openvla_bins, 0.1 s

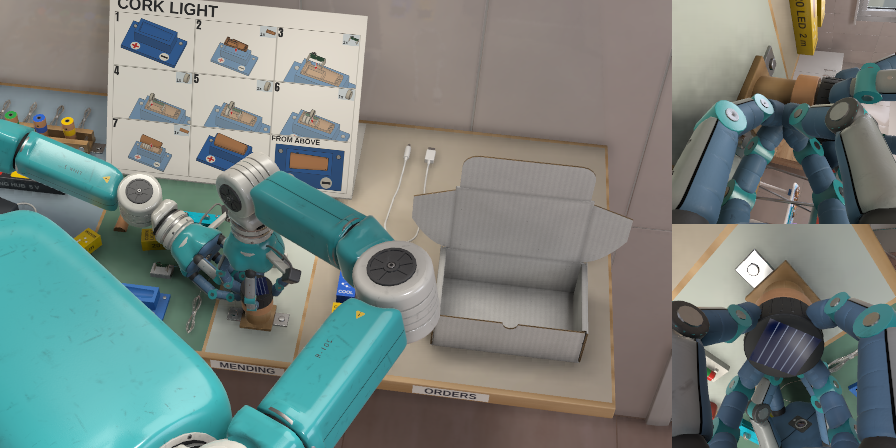R -116 94 1637, -1 68 73, -100 -8 5, 39, tips 0 -27 122, 27 0 122, 0 26 122, -26 0 121. L -138 99 1679, 76 63 -16, 60 -77 -19, 0, tips 0 5 120, 6 0 121, 0 -6 121, -6 0 120. Base. Camera 1320, 1 -69 -72

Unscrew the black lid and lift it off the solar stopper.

128 128 128 128 100 98 49 128 128 128 128 128 128 128 128 128 128 128 128 128 128 128 128 128 128 0 128 128 128 128 128 128 128 128 129 128 128 128 128 128 128
